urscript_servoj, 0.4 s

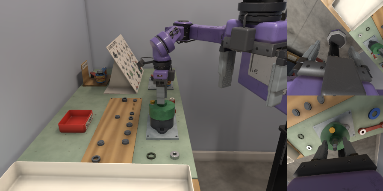R joints 93 50 88 116 -53 -109 -57, 442 -153 126, 0 0 -100, -37 -93 0, 50. L joints 151 68 61 118 73 134 -158, 374 282 333, 0 0 -100, 38 -92 0, 94. Torso joints 777. Base. Camera 616 648 500, -11 -91 -41, -99 14 -3
servoj([1.6262, 0.8647, 1.5379, 2.0194, -0.9193, -1.9025, -0.9931]) # right
rq_move(121) # right
servoj([2.6402, 1.1827, 1.0706, 2.0573, 1.2660, 2.3449, -2.7661]) # left
rq_move(0) # left
set_torso([0.777])
set_base([0.000, 0.000, 0.0000])

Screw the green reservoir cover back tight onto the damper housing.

servoj([1.5869, 0.8630, 1.5322, 2.0177, -0.9703, -1.8753, -1.0900]) # right
rq_move(180) # right
set_base([0.000, 0.000, -0.0001])
